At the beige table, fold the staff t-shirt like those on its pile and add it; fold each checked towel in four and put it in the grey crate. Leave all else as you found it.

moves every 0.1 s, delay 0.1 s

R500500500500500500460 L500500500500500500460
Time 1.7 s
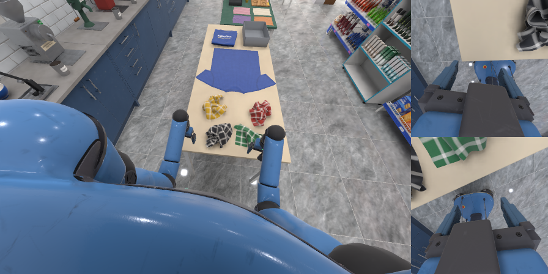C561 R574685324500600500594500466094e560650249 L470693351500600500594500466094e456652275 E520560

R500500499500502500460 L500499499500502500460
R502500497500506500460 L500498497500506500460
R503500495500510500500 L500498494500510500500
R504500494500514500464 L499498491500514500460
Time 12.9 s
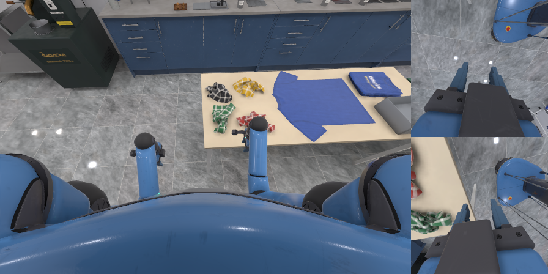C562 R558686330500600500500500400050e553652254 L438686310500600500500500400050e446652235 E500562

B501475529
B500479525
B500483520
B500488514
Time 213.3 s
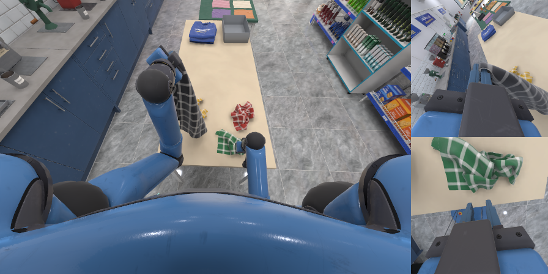C562 R549681321500598521600500500030e555652234 L471572368501528596559578477006e465634296 E500562

L498488503
hold
hold
hold
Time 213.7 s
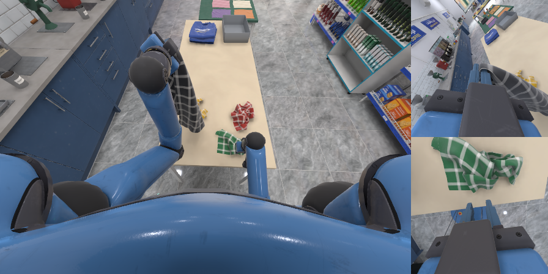C562 R549681321500598521600500500030e555652234 L470566369501525597558579480006e466630301 E500562

hold
hold
hold
hold
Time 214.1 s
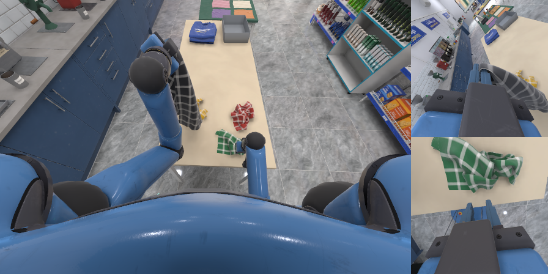C562 R549681321500598521600500500030e555652234 L470566369501524597558579480006e466630301 E500562

hold
hold
hold
hold
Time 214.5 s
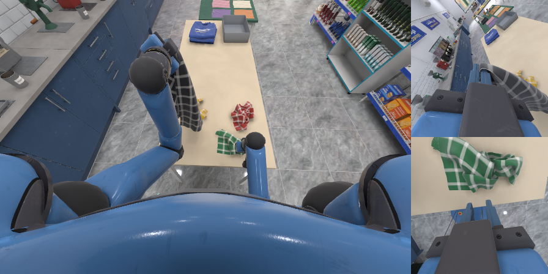C562 R549681321500598521600500500030e555652234 L470566369501524597558579480006e466630301 E500562

hold
hold
hold
hold
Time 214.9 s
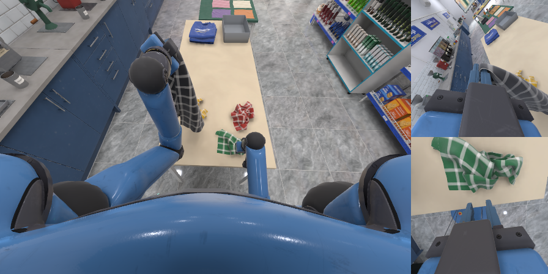C562 R549681321500598521600500500030e555652234 L470566369501524597558579480006e466630301 E500562

hold
hold
hold
hold
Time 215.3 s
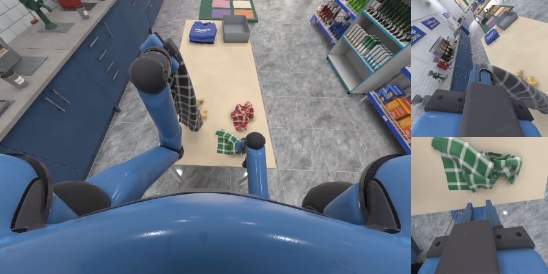C562 R549681321500598521600500500030e555652234 L470566369501524597558579480006e466630301 E500562

hold
hold
hold
hold
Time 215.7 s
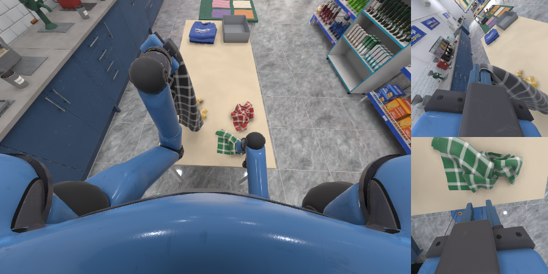C562 R549681321500598521600500500030e555652234 L470566369501524597558579480006e466630301 E500562

hold
hold
hold
hold
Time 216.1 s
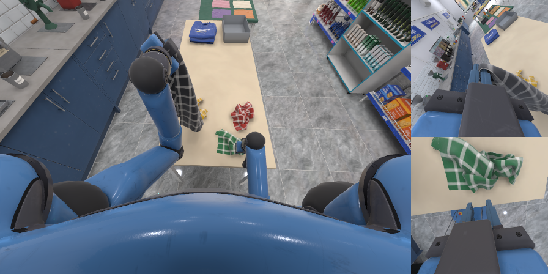C562 R549681321500598521600500500030e555652234 L470566369501524597558579480006e466630301 E500562

hold
hold
hold
hold
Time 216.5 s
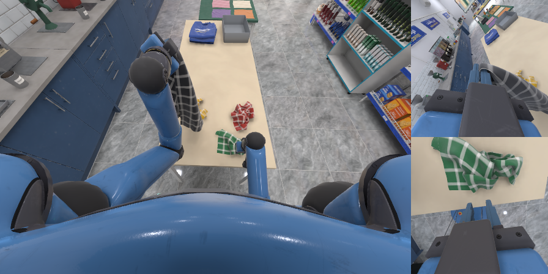C562 R549681321500598521600500500030e555652234 L470566369501524597558579480006e466630301 E500562

hold
hold
hold
hold
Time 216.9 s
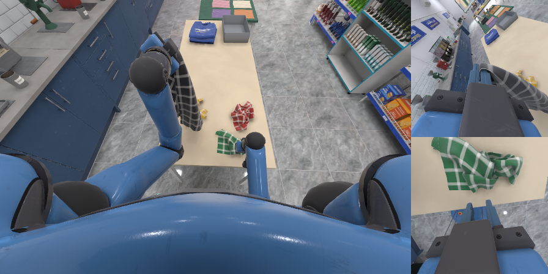C562 R549681321500598521600500500030e555652234 L470566369501524597558579480006e466630301 E500562

hold
hold
hold
hold
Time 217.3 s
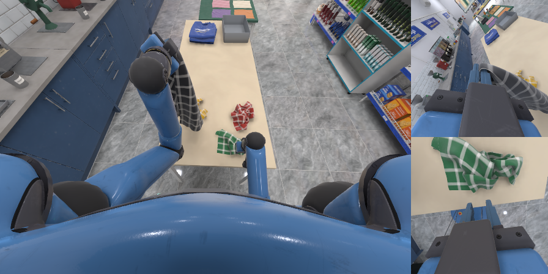C562 R549681321500598521600500500030e555652234 L470566369501524597558579480006e466630301 E500562

hold
hold
hold
hold
